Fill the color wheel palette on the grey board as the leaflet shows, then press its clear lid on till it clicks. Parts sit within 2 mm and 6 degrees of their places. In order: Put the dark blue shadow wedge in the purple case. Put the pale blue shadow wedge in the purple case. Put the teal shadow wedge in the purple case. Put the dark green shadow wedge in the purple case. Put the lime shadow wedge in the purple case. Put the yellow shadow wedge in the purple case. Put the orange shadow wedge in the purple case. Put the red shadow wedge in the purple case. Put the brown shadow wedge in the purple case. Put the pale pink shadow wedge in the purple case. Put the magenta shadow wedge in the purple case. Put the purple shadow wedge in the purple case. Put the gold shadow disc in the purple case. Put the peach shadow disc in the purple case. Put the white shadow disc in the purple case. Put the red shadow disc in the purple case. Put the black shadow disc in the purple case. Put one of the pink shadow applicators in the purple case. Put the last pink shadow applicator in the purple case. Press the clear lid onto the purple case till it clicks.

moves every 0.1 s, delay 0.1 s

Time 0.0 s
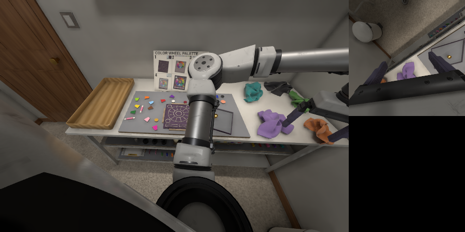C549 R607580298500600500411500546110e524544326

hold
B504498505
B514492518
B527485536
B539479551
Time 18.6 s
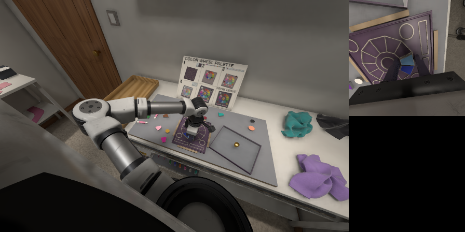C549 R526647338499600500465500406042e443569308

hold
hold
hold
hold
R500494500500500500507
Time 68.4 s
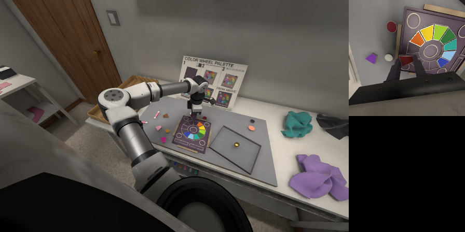C549 R531640367500600500496500400032e455568319

R507506491499519500500
R504505495500511500500
R502503498500505500500
hold
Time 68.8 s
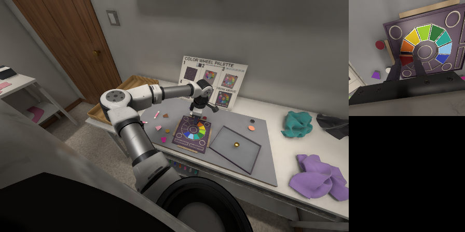C549 R534642363500600500466500406032e456569320

hold
hold
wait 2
R500504500
R499508500
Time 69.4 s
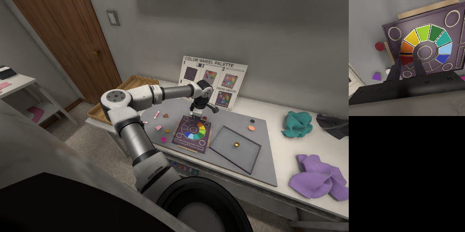C549 R534643363500600500465500406032e456570320

R499509500
R499508500
R500507500
R500505500
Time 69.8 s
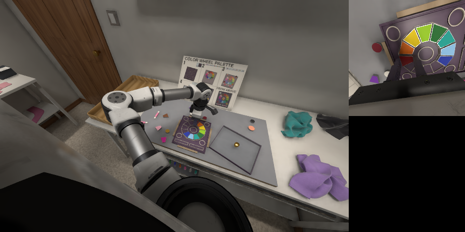C549 R534646363500600499465499406032e456572320

hold
R500501500
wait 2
R500501500500500500510
R500501500500500500508
hold
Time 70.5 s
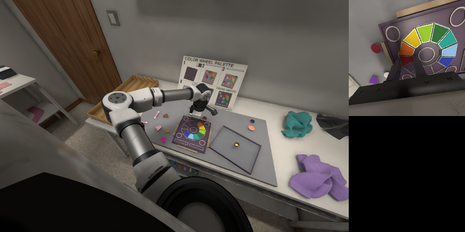C549 R534647363500600500465500406032e456572320

hold
hold
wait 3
R500494500500500500507
R499488500
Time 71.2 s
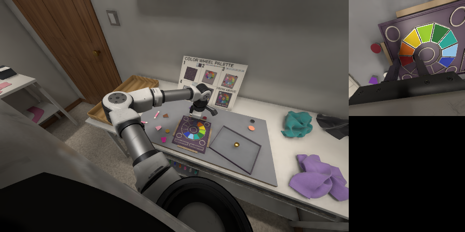C549 R534646363500600500465500406040e456571320

R491483503500504500500
R481483506500510500500
R466487512500519500500
R453492516500526500500
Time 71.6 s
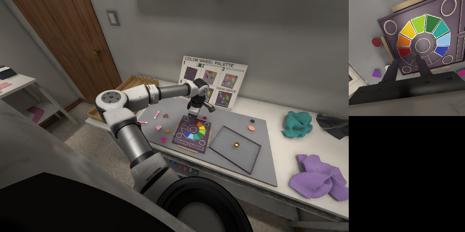C549 R529640364500600500456500410047e453569318

R442496519500531500500
R438499520500534500500
R440502520500534500500
R445505519500531500500
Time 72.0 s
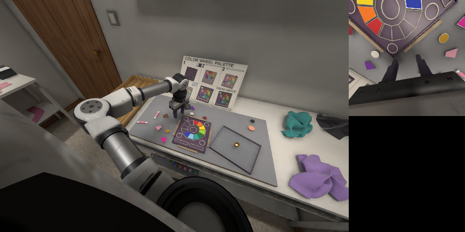C549 R505639372501600500421500439047e443569308

R456508515500524501500
R468510511500518501500
R481508506500511501500
R490505503501506500500
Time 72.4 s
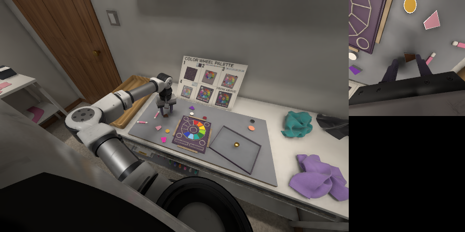C549 R488642378501600499406500467047e439573303

R497502502
hold
hold
hold
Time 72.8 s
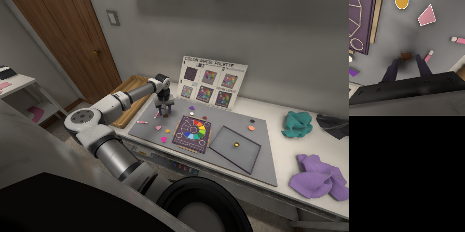C549 R487643379501600500405501470047e438573302

R500500499
hold
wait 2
R500505501
R500509501
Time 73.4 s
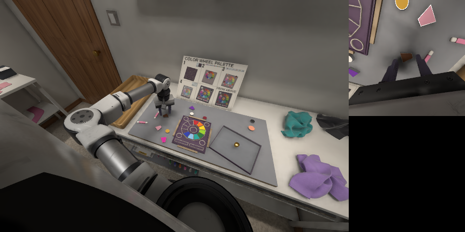C549 R487643378501600500405501470047e438573302

R500511500
R500510500
R500508500
R500506501
